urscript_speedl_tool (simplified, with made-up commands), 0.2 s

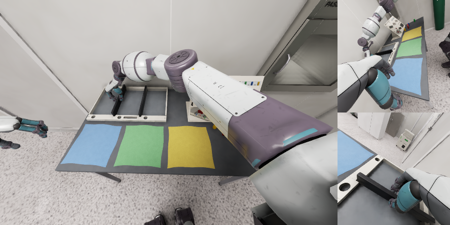R -373 595 601, 11 99 -3, -99 11 0, 10, tips 23 43 152, 34 73 154, 9 72 154. L -600 450 210, 0 100 1, -81 1 -58, 74, tips 21 -10 153, 30 -105 154, 6 -105 155. Base. Head -15 52. Camera 644, 0 78 62, 100 0 0

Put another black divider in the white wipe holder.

right: speedl(in_tool([0.011, -0.002, 0.022, -0.02, -0.09, 0.01]), a=5)
right: rq_move(255)
right: set_thumb([0.000, 0.000, 0.000])
right: set_index([0.000, 0.000, 0.000])
right: set_middle([0.000, 0.000, 0.000])
left: speedl(in_tool([0.000, 0.000, 0.000, 0.00, 0.00, 0.00]), a=5)
left: rq_move(95)
left: set_thumb([0.000, 0.000, 0.000])
left: set_index([0.000, 0.000, 0.000])
left: set_middle([0.000, 0.000, 0.000])
set_base([0.000, 0.000, 0.00])
set_head([0.00, 0.00])
